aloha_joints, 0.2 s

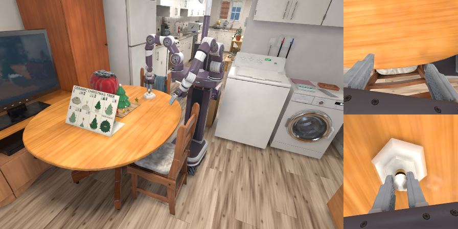R joints 80 33 44 103 -38 0 -44, 112 -463 79, 0 1 -100, -4 100 1, 24. L joints -8 27 33 81 42 41 56, 486 32 237, 2 -44 -90, -99 14 -9, 94. Torso joints 777. Base. Camera 1571 571 822, -77 -40 -50, -49 87 6
[-0.134, 0.480, 0.580, 1.412, 0.724, 0.721, 0.978, 1.00, 1.388, 0.578, 0.774, 1.804, -0.656, -0.004, -0.774, 0.26, 0.777, 0.000, 0.000, 0.000]

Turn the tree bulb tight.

[-0.134, 0.481, 0.580, 1.411, 0.724, 0.721, 0.978, 1.00, 1.383, 0.563, 0.798, 1.789, -0.421, 0.002, -0.538, 0.00, 0.777, 0.000, 0.000, 0.000]
